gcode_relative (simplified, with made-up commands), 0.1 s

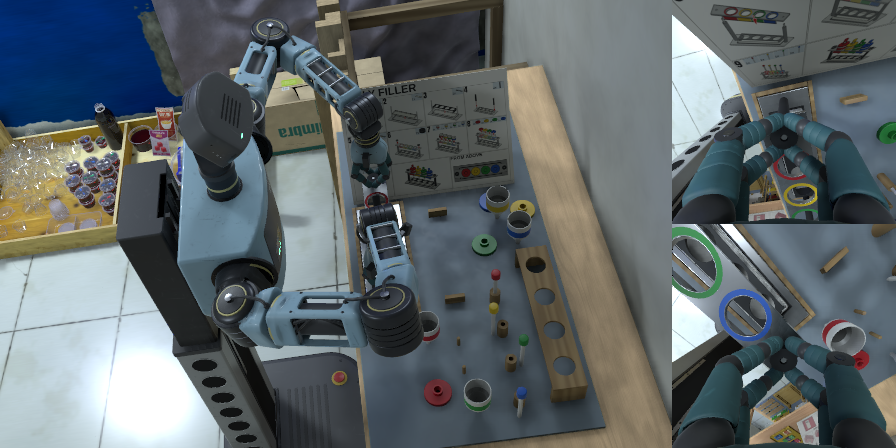R 327 -41 158, 0 0 -100, 74 -68 0, 1, tips 19 -8 131, 19 9 130, -19 8 130, -19 -8 130. L 328 269 156, 0 0 -100, 97 -24 0, 0, tips 19 6 129, 19 -6 129, -19 -7 129, -19 7 130. Base. Camera 335 -988 1601, -6 62 -79, 99 -8 -14

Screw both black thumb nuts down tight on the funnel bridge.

T1 G91 G1 X-0.1 Y-0.2 Z-0.7 A0.0 B0.0 C-11.4 S0.0
T1 M100 (index) 0.0 1.3 0.3
T1 M100 (ring) 0.0 -1.3 0.3
T2 G91 G1 X0.0 Y-0.1 Z-0.8 A0.3 B-0.1 C-11.4 S0.0
T2 M100 (thumb) -0.7 1.1 1.3
T2 M100 (middle) 0.0 -1.1 1.1
T2 M100 (ring) 0.0 1.1 1.2
